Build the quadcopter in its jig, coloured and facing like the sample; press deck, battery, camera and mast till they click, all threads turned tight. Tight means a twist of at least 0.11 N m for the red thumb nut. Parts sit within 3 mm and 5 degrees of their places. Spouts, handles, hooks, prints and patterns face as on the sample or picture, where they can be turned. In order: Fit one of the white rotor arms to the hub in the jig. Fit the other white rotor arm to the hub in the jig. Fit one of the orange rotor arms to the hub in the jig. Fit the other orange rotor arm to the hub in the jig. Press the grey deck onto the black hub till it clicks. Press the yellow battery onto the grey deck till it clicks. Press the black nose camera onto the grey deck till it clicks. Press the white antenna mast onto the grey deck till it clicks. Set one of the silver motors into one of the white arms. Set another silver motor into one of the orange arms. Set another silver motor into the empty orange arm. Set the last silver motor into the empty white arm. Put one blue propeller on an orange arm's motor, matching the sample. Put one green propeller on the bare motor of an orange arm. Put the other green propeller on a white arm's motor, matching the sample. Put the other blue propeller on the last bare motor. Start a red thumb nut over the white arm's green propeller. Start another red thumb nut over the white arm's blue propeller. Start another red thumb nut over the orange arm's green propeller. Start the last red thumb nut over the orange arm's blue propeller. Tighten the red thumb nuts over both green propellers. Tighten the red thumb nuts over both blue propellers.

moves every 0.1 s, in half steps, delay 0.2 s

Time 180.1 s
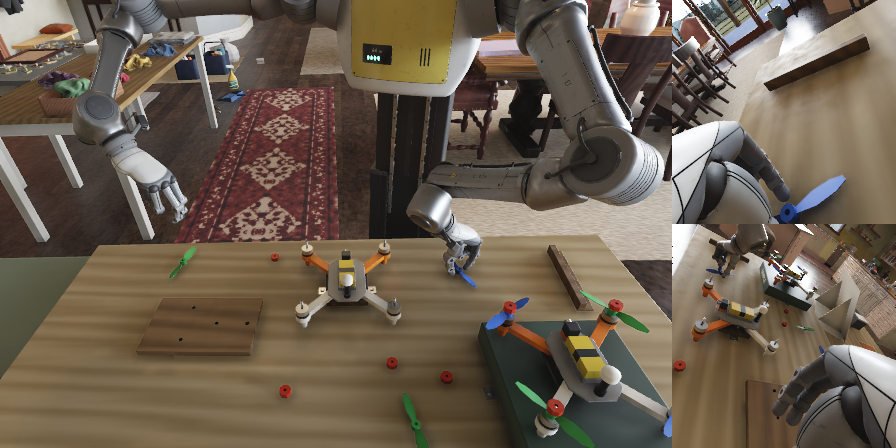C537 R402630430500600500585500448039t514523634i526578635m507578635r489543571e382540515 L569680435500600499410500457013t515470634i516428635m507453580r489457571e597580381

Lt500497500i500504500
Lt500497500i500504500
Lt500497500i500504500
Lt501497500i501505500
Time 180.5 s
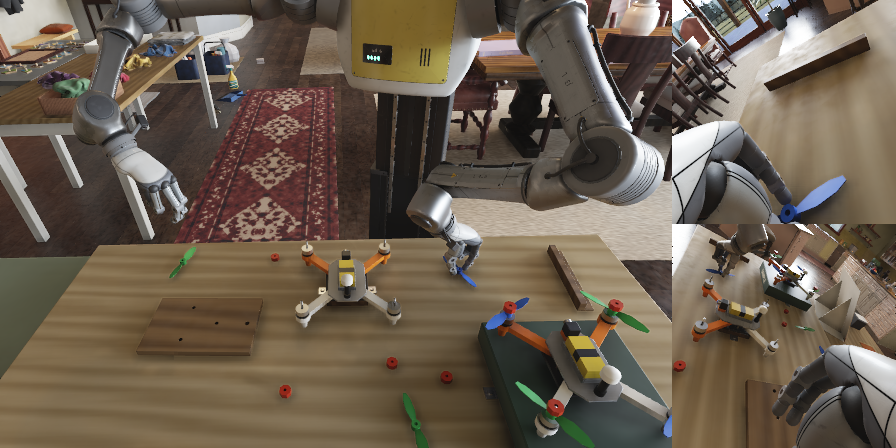C537 R403630430500600500585500448039t514523634i526578635m507578635r489543571e382540515 L569680435500600499410500457007t516466634i516432635m507453580r489457571e597580381

Lt501497500i501505500
Lt499500500i500502500
Lt500496499i501506498m500500499r500500499
Lt501491497i502510496m500500496r500500497
Lt501488496i502511496
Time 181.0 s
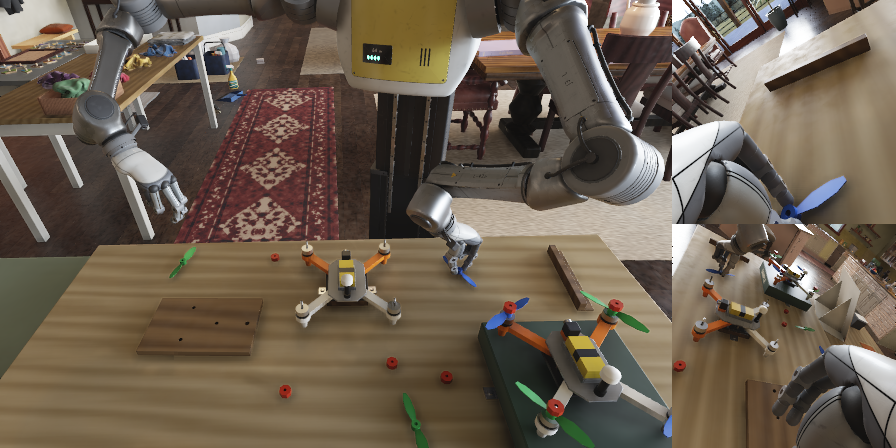C537 R403630430500600500585500448039t514523634i526578635m507578635r489543571e382540515 L569680435500600500410500457005t516464634i517435636m507453580r489457571e597580381

L502496503t501492498i501506498m500500497r500500497
L502476503t500496499i500503499m500500497r500500497
L498452501500498500500m500500497r500500497
L480430502500488500500m500500497r500499497
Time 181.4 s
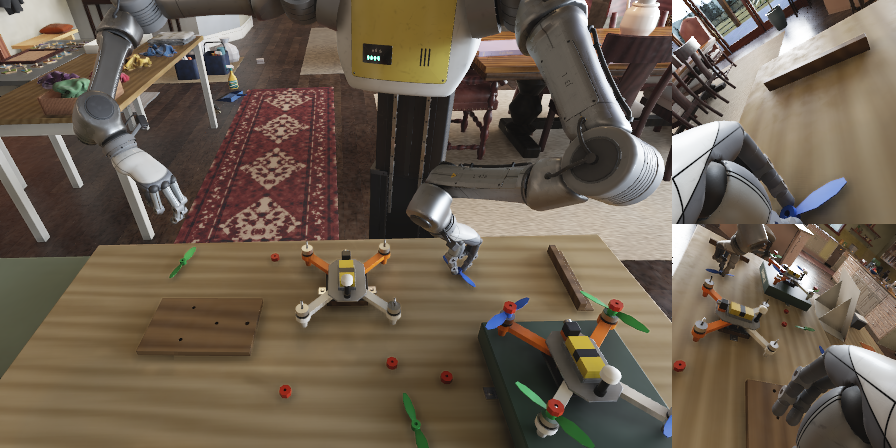C537 R402630430500600500585500448039t514523634i526578635m507578635r489543571e382540515 L569679436500600500410500457003t516463634i518436635m507453576r489457568e597579381

L455418505500474500500t500495499i500505499m500500497
L425426508500460500500t501494498i501506498r500499498
L405442511500450500500t501492498i501507498m500500497r500499498
L393456511503444500500t501491497i501508497r500499498
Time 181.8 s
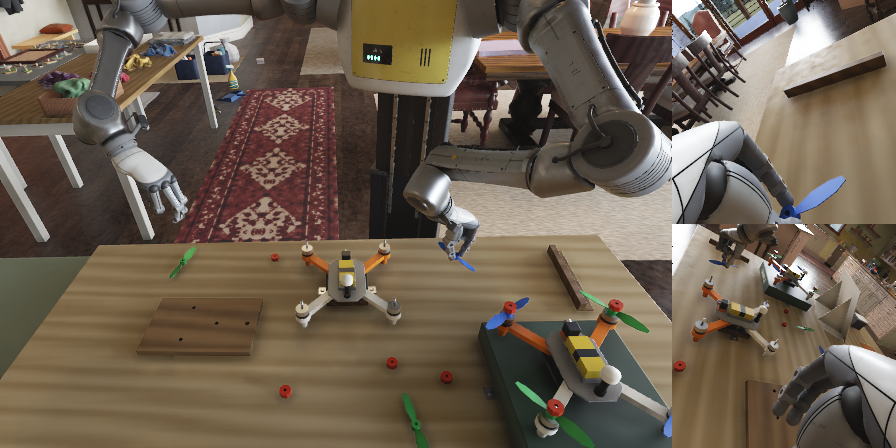C537 R403630430500600500585500448039t514523634i526578635m507578635r489543571e382540515 L562664436500600499416499445003t516463634i517436635m507453572r489456564e595571377

L389464512503442500500t501490497i501509497m500499497r500499498
L384476513501440502500t501490497i501510497r500499498
L384486513500438500500t501490497
L383490514501438502500t501490497r500499499
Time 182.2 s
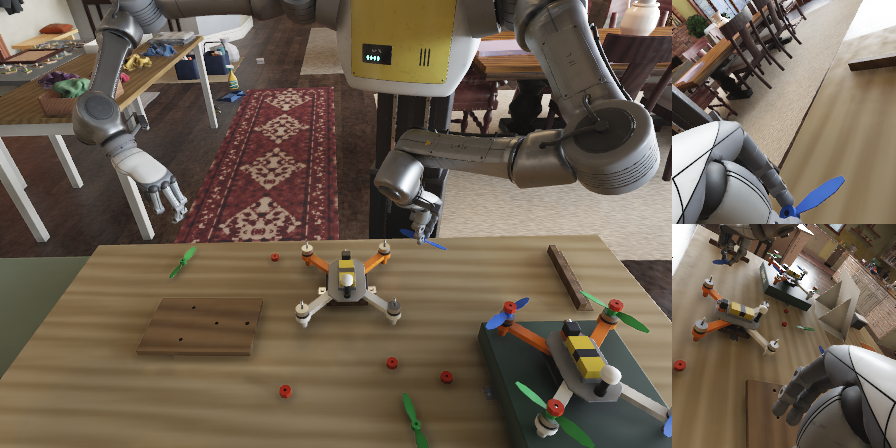C537 R402630430500600500585500448039t514523634i526578635m507578635r489543571e382540515 L539655438501600499445500416003t516463634i517436635m507452569r489454562e587571377

L383490514500438503500
L382492512500436503500
L382492512501436502500
L384492513500438503500
